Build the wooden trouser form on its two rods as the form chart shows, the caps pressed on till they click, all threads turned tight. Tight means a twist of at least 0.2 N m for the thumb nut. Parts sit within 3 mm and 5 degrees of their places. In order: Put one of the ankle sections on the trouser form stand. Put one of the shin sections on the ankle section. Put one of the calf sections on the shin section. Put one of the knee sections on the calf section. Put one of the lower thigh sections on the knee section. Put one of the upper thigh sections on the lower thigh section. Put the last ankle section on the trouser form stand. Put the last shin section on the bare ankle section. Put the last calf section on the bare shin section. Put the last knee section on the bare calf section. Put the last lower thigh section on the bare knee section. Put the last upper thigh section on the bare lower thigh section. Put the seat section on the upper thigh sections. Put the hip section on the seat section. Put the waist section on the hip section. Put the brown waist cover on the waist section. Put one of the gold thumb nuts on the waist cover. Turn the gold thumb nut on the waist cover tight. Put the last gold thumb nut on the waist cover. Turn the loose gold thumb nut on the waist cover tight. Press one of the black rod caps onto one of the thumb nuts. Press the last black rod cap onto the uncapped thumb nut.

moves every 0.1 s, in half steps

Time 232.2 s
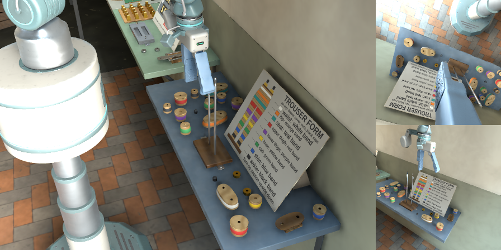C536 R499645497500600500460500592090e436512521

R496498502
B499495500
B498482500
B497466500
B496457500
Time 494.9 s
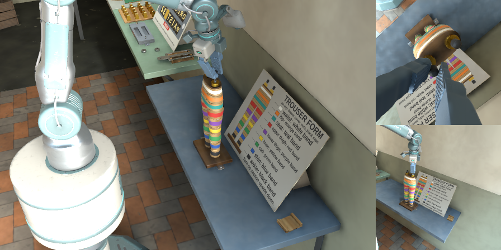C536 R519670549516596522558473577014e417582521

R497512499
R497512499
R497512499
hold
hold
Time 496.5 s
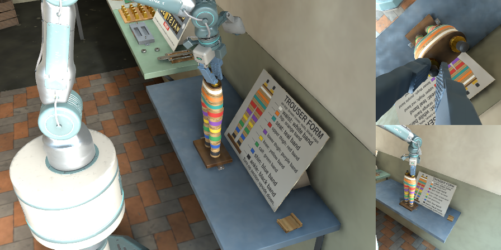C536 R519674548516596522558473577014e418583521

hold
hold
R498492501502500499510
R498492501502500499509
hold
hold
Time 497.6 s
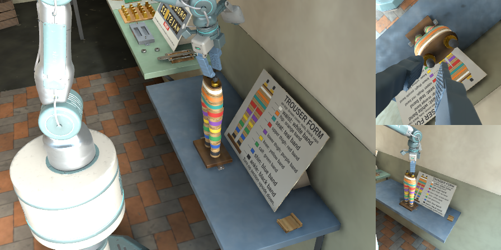C536 R517664548516596522558472577031e414582521

R435430481
R429446477500500500513
R441460480
R463476490
R483490497
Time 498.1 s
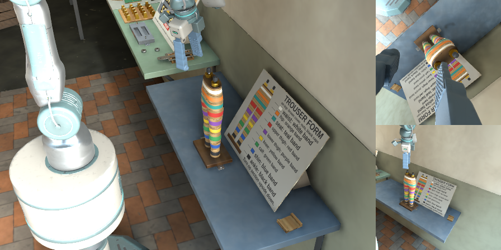C536 R503650544517596523558472577060e397580519

hold
hold
hold
hold
hold
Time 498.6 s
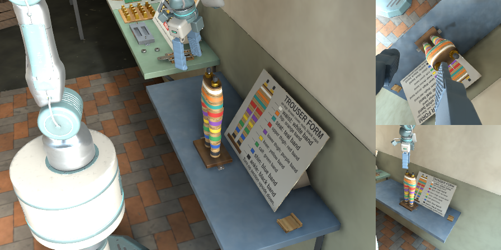C536 R502650543516596522558472577060e397580519

hold
hold
hold
hold
hold
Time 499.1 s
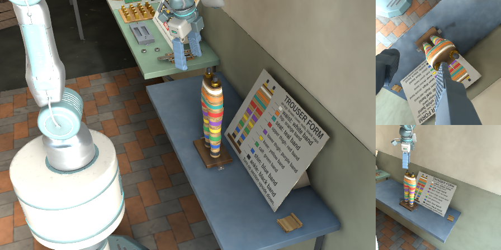C536 R502650543516596522558472577060e397580519

done
